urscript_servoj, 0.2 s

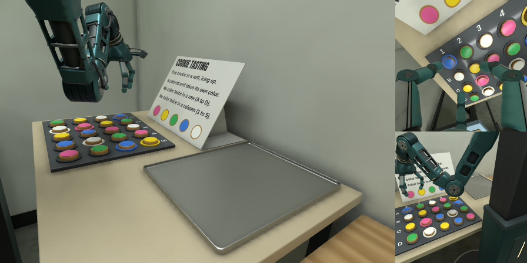R joints -65 21 123 -21 -107 -161, 280 347 150, 0 0 -100, -83 -56 0, 83, tips 0 -50 153, 43 25 152, -43 25 152. Torso joints 710. Base. Camera 91 -558 296, 48 81 -33, 87 -49 5
servoj([-1.1415, 0.3698, 2.1454, -0.3623, -1.8731, -2.8161])
rq_move(113)
set_thumb([0.000, -0.050, 0.153])
set_index([0.043, 0.025, 0.152])
set_middle([-0.043, 0.025, 0.152])
set_torso([0.710])
set_base([0.000, 0.000, 0.0000])

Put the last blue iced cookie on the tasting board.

halt
